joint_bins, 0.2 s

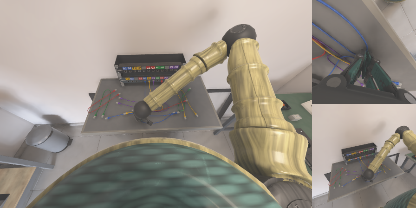R joints 101 18 59 135 -127 -65 -79, 491 86 26, 35 18 -92, -46 89 0, 2. Torso joints 733. Base. Head -3 54. Camera 123 -4 672, 59 -3 -81, -5 -100 0

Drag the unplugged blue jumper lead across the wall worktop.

128 128 128 128 128 128 129 61 128 128 128 128 128 128
